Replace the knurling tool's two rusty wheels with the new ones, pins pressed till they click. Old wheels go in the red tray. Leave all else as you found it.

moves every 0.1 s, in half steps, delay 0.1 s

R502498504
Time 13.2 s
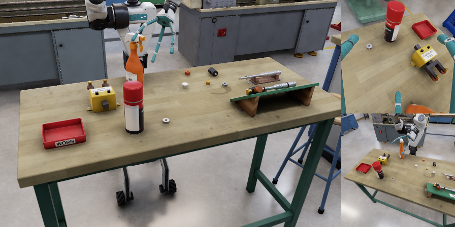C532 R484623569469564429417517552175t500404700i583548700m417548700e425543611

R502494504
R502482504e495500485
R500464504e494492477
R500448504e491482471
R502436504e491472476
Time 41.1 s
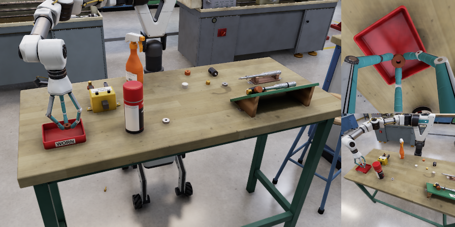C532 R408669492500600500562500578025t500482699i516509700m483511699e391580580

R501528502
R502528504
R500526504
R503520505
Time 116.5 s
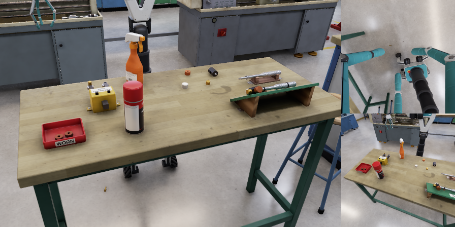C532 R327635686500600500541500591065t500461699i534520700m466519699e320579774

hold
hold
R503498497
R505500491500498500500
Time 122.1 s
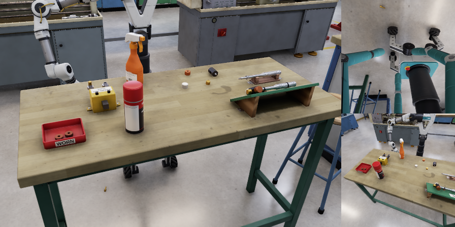C532 R375764680533593518510477597065t500461699i534520700m466519699e323620702

R502558504501500502500e502564499
R503554501e502560499
R503548501e501554497
R501550502e501554497
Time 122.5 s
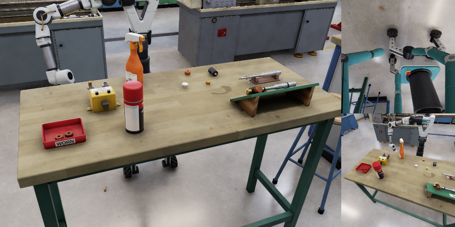C532 R375774681533593519510477597065t500461699i534520700m466519699e323630702

R501552502e501556497
R501552502e501556497
R502552504e501556497
R502550504e500552496
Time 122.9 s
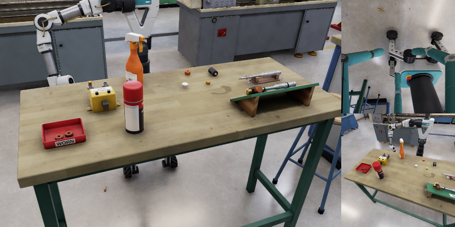C532 R374783681533593519510477597065t500461699i534520700m466519699e323639701

R502552504e502556495
R501550502e502554495
R501548502e502552495
R501548502e501552493
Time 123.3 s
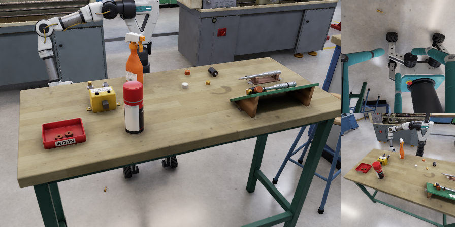C532 R374793681532593519511477597065t500461699i534520700m466519699e323647700

R502552504e503554492
R502550504e503552492
R501544502e502546490
R501546502e502548490
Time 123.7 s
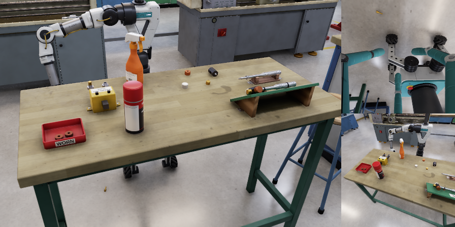C532 R374801681533593519510477597065t500461699i534520700m466519699e324655699

R501548502e502550490
R503554503502500499500e504556489
R503552501e503554488
R502554504e505554487
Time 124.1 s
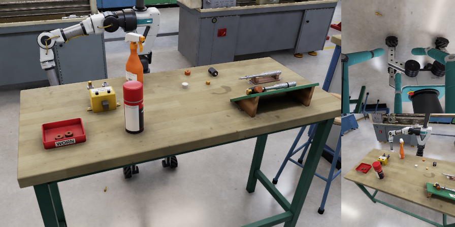C532 R374810681533593519510476597065t500461699i534520700m466519699e324663697

R502546504e503548488
R502548504e503548488
R501546502e504546485
R501546502e504546485
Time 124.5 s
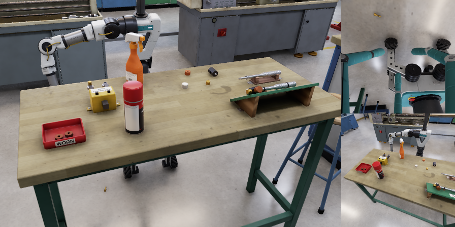C532 R374819682533592520510476596065t500461699i534520700m466519699e325671694

R502546499e504548485
R501550502e505550482
R503552501e505552482
R501552502e506550480
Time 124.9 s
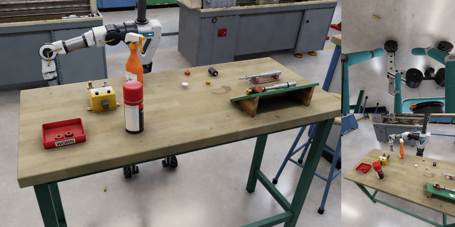C532 R374828682533592520510476596065t500461699i534520700m466519699e325678691

R501550502e506550480
R502550499e506550480
R503550501e506550480
R502550499e506550480
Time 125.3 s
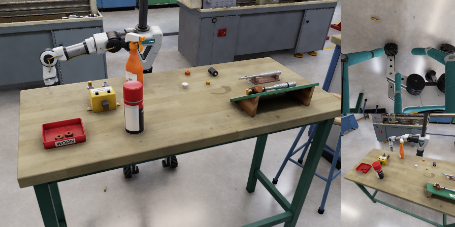C532 R374837682533592520510476596065t500461699i534520700m466519699e326686688

R502550499e507548477
R502548499e507548477
R504544498498500501500e507544477
R503538501e507540477
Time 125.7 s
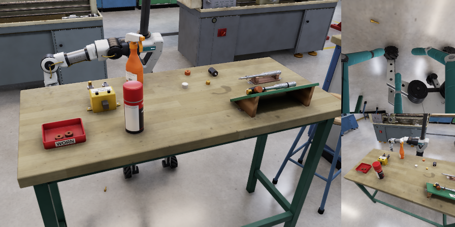C532 R374845681533592520510476596065t500461699i534520700m466519699e327693684

R502532499e506532475
R501524497e506526480
R501516497e502520486
R503506497497500499500
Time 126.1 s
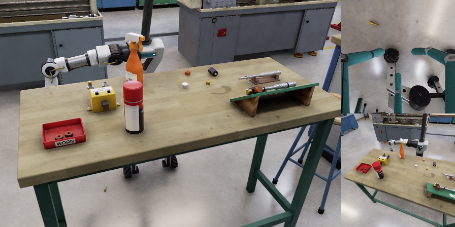C532 R375851681532593519511476597065t500461699i534520700m466519699e328697680

hold
hold
hold
hold
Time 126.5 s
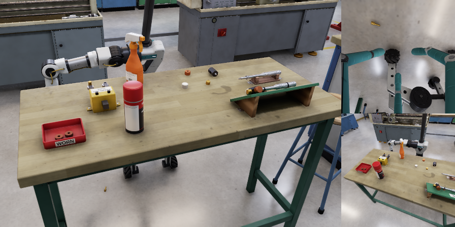C532 R375851680533593518510477597065t500461699i534520700m466519699e328697679

hold
R503506497498502501500
R506520484491504500500
R513540466481504502500
R519564450473506504500
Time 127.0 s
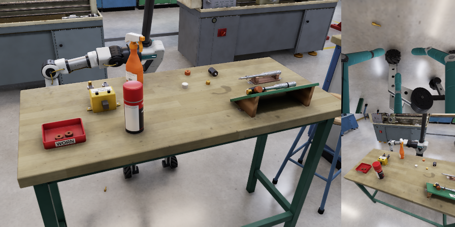C532 R376853678533593515512480597065t500461699i534520700m466519699e328700681

R523584439467506511500
R525604436467506515500e518614536
R529614443471502522500e530626528
R533624463478498530500e544636524
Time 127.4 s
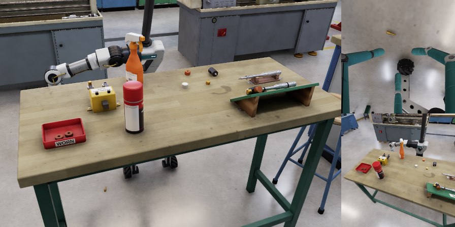C532 R379868666529596498515498599065t500461699i534519700m466519699e331716686

R539626484487492534500e558640515
R547614502498488534500e567630507
R555596519506484532500e570616499
R555576528513482527500e567596493
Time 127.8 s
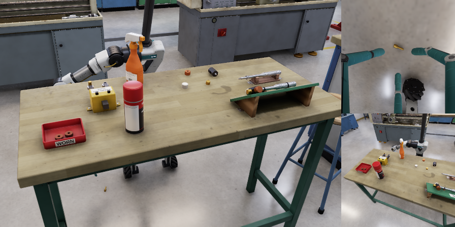C532 R384889663512599492510507599065t500461699i534520700m466519699e340738688

R549556530512482521500e558574491
R537536523510486513500e542550492
R520518515506492508500
R508506507
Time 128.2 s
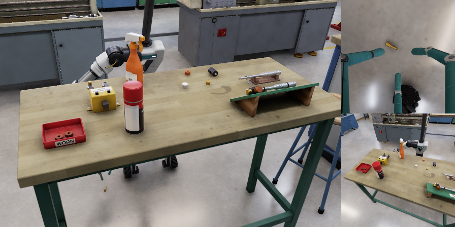C532 R392899668501600499500501600065t500461699i534520700m466519699e348748687

hold
hold
hold
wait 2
R499498498
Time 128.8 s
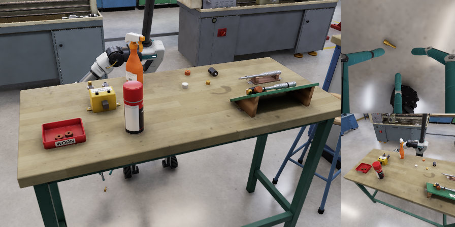C532 R392899668500600500500500600065t500461699i534520700m466519699e348748687

R497498499
hold
hold
hold
R500502491t500504500i497498500m503498500
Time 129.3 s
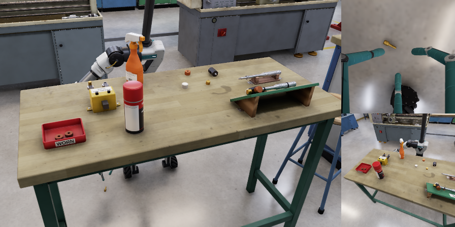C532 R392899668500600500500500600065t500461699i534520700m466519699e348748687

R502508481t500509500i492495500m508495500
R505516472t500512500i489494500m510494500
R503522468t500512500i489494500m511494500
R502524466t500507500i494497500m505497500
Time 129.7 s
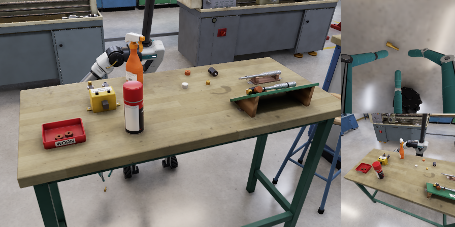C532 R392902664500600500499500600041t500473699i524514700m476513700e351750685

R503528468t500505499i493496498m507496498
R503530468t500502500i498499500m502499500
R503534472t500502500i497499500m503499500
R502536475t500508498i491495498m509495498
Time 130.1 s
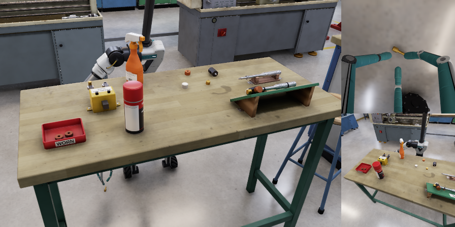C532 R392908659500600500500500600031t500478699i519511699m481511699e356754683

R502538481t500500501i500499500m500500501
R502538486t500506499i493496498m507496498
R501538488t500498502i504502502m496502502
R499534494t500499500
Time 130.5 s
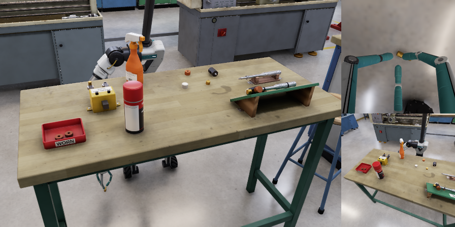C532 R393914656500600500500500600019t500483699i513508698m487508698e362759682

R501528497
Rm499501500
R500506500
hold
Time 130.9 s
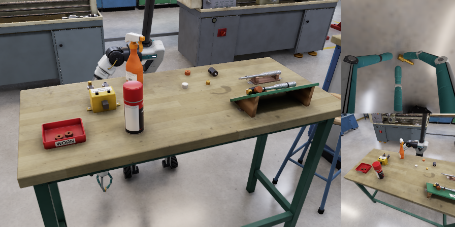C532 R393918655500600500500500600027t500480699i517510700m483510700e365762682

R500498500
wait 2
R501510502
R503522501
R503530501
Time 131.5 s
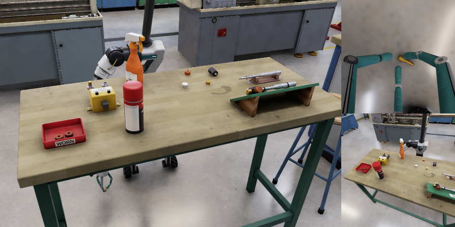C532 R393920655500600500500500600027t500480699i517510700m483510699e367763682

R502528499498498501500
R500518500
hold
hold
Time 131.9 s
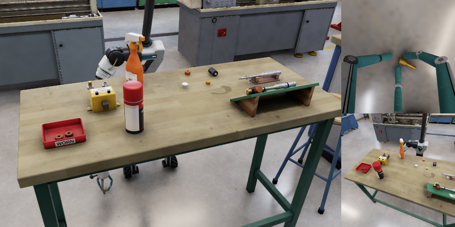C532 R393924655500600500499500600027t500480699i517510700m483510699e371766682

hold
Rt500502500i497498500m502498500
Rt500504500i495497500m504497500
Rt500504500
Rt500504500i497498500m504498500
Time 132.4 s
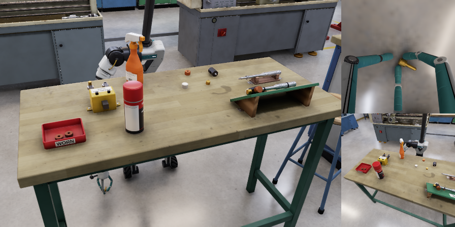C532 R393924655500600499499501600020t500483699i514508700m486508699e371766683

Rt500502500i496498499m503498499
Rt500503499i494497498m505497498
Rt500503499i493497498m506497498
Rt500503499
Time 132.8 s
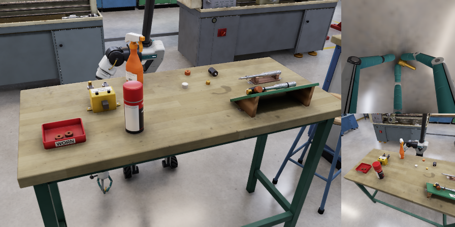C532 R393924655500600499499501600015t500486699i512506700m487506699e371766683

R501498502
hold
hold
hold
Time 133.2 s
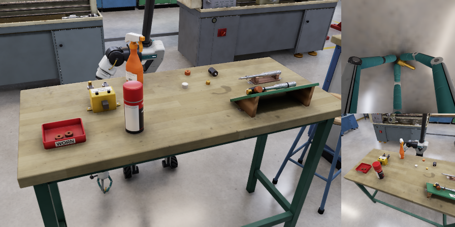C532 R393925655500600499499501600012t500489698i511505699m487505699e372767683

hold
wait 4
R500496500
R500494500
R500490500
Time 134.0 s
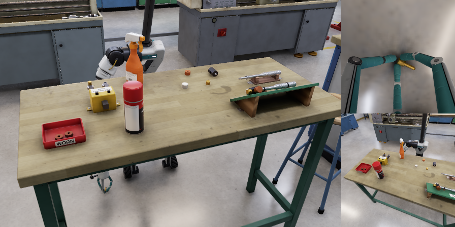C532 R393924655500600500499500600012t500489698i511505699m487505699e372766683

R500488500
R501482502
R501476502
R501462502
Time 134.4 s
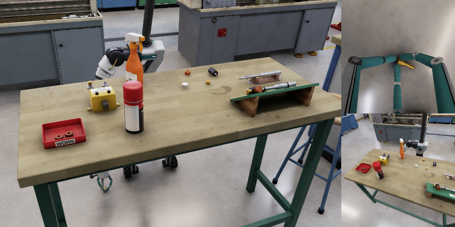C532 R393922655500600499499501600012t500489698i511505699m487505699e369765682

R500450500
R500440500
R500440500
R500454500
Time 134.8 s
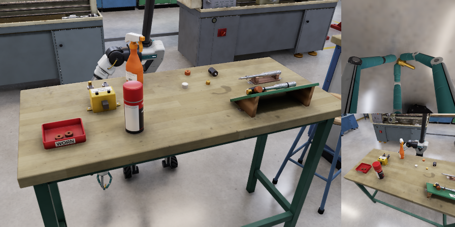C532 R393914655500600499499501600012t500489698i511505699m487505699e361759682

hold
R501490502
hold
hold
hold
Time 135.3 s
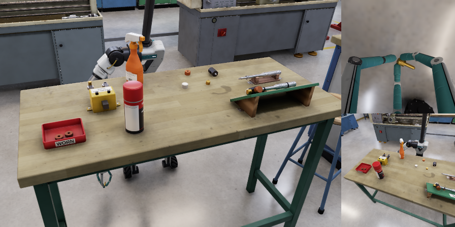C532 R393911655500600499499501600012t500489698i511505699m487505699e359757681

hold
R500494500
R501486497e504492498
R502478495e505484497
R502468495e506474499
R501462497e507468501
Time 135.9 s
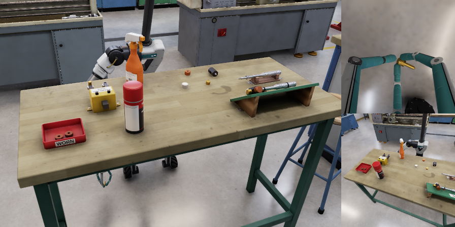C532 R393909654500600499499501600012t500489698i511505699m487505699e359755681

R501454497e508460503
R502448499498500501500e508452503
R502440499e505446502
R502432499e499440503
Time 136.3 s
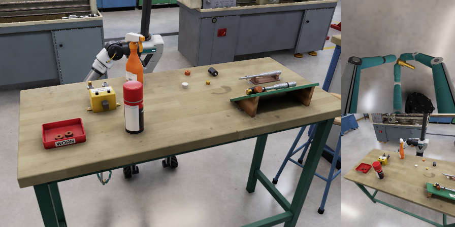C532 R394900653500600498499502600012t500489698i511505699m487505699e359746682

R500434500e499442503
R500440500e503446503
R501446502e508450503
R500446500e509450505
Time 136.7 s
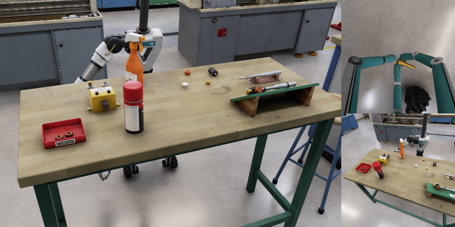C532 R394890653500600498499502600012t500489698i511505699m487505699e359737683

R501446502e509448505
R501444502500500500500e507448506
R501446502e509450505
R501448502e510450507
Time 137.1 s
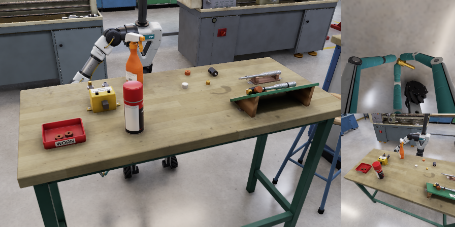C532 R394881653500600498499502600012t500489698i511505699m487505699e360728684

R501446502e509450505
R501446502e509450505
R498446501e509450505
R499448503e511450504
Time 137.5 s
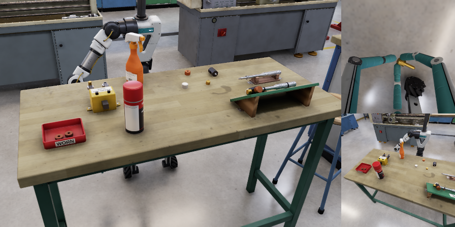C532 R394872653500600498499502600012t500489698i511505699m487505699e361719685

R499448503e511450504
R500444504e507448506
R500444504e507448506
R500444504e507448506
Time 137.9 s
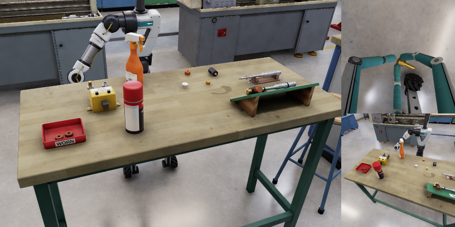C532 R393863653500600498499502600012t500489698i511505699m487505699e362710686

R500446504e511450504
R502444504e508448503
R501444502e508448503
R499444503e508448503
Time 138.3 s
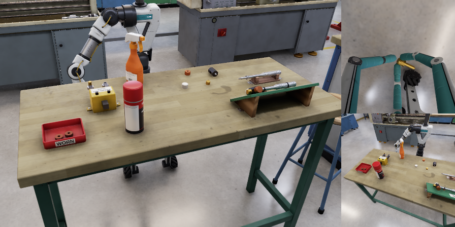C532 R394854654500600498499502600012t500489698i511505699m487505699e363701687

R499444503e508448503
R499444503502500499500e509448505
R500444504e509448505
R500442504e508446503
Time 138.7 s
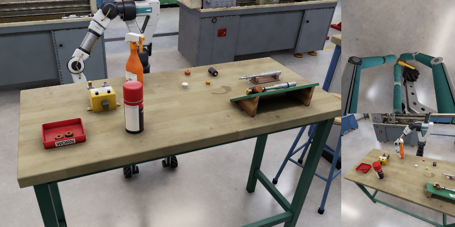C532 R393845654500600499499501600012t500489698i511505699m487505699e363692688

R500442504e508446503
R502442504e508446503
R502442504e505446502
R500444504501500502500e505448502
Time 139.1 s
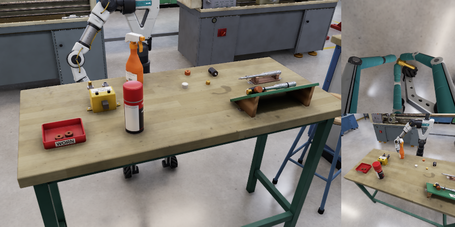C532 R393836654501600499499501600012t500489698i511505699m487505699e364683689

R500446504e505450502
R500446504e503450503
R499448503e505450502
R499446503e503450503
